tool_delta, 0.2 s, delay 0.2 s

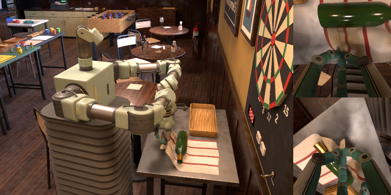R 79 761 1099, 0 100 0, -31 0 95, 2, tips 0 -8 147, 9 4 148, -7 5 147. L 106 759 1242, 0 100 0, 32 0 -95, 0, tips 0 5 147, 10 -6 148, -5 -4 148. Base. Camera 876, 0 43 90, 100 1 0

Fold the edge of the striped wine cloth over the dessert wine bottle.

R430461493500500500504t500515492i480489488m517489488 L570541492500500500508t500485491i480512487m518511487 B500500500
